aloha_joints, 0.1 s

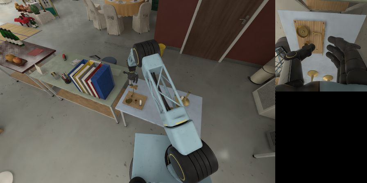R joints -26 63 -4 76 4 41 39, 792 322 219, 0 0 -100, 95 -30 0, 38, tips 0 -32 176, 30 29 178, 0 29 178, -30 29 179. Torso joints 731. Base. Camera 13 209 1133, 59 4 -81, 7 -100 0
[-0.453, 1.106, -0.063, 1.325, 0.078, 0.711, 0.674, 0.25, 0.000, -0.032, 0.176, 0.030, 0.029, 0.178, 0.000, 0.029, 0.178, -0.030, 0.029, 0.179, 0.731, 0.000, 0.000, 0.000]

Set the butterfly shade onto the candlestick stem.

[-0.452, 1.144, -0.061, 1.316, 0.080, 0.682, 0.673, 0.24, 0.000, -0.031, 0.176, 0.030, 0.028, 0.178, 0.000, 0.028, 0.178, -0.030, 0.028, 0.179, 0.731, 0.000, 0.000, 0.000]
